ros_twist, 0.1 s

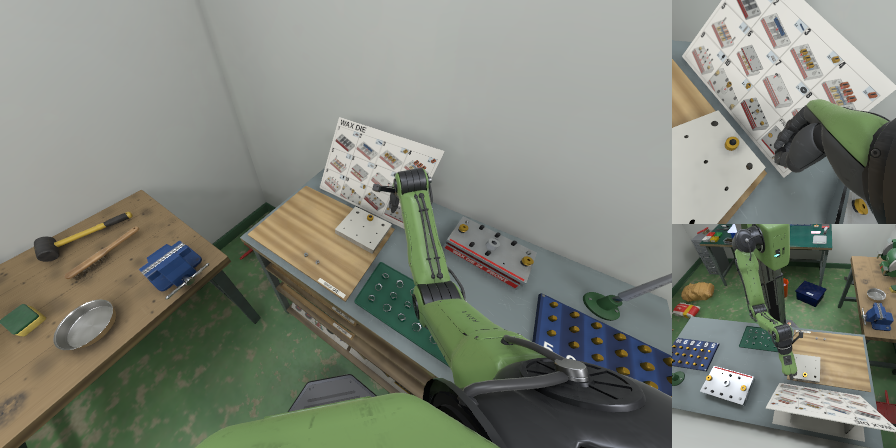R 628 -291 119, 0 0 -100, 91 -41 0, 4, tips 15 36 124, 24 54 126, 7 56 126, -10 43 55. Base. Camera 126 -12 675, 63 -10 -77, -15 -99 0

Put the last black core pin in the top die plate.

twist: {linear: {x: 0.000, y: 0.000, z: 0.000}, angular: {x: 0.00, y: 0.00, z: 0.00}}
gripper: {position: 0.000}
thumb: {thumb_x: 0.000, thumb_y: 0.000, thumb_z: 0.000}
index: {index_x: 0.000, index_y: 0.000, index_z: 0.000}
middle: {middle_x: 0.000, middle_y: 0.000, middle_z: 0.000}
ring: {ring_x: 0.000, ring_y: 0.000, ring_z: 0.000}
cmd_vel: {linear: {x: 0.000, y: 0.000}, angular: {z: -0.17}}
